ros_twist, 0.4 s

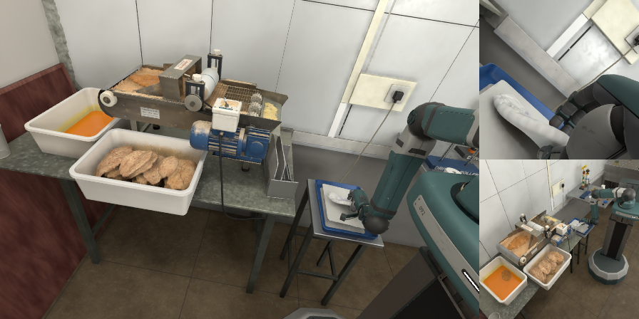R -34 -467 719, -12 -49 -86, -20 -84 50, 21, tips 16 31 124, 21 70 125, 4 65 125. Base. Camera 517 288 1465, -7 -80 -60, -99 -1 12

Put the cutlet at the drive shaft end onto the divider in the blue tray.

twist: {linear: {x: 0.007, y: 0.040, z: 0.018}, angular: {x: 0.08, y: -0.02, z: -0.01}}
gripper: {position: 0.046}
thumb: {thumb_x: 0.001, thumb_y: -0.020, thumb_z: 0.000}
index: {index_x: 0.000, index_y: 0.002, index_z: 0.000}
middle: {middle_x: 0.000, middle_y: 0.006, middle_z: 0.000}
cmd_vel: {linear: {x: 0.000, y: 0.000}, angular: {z: 0.000}}
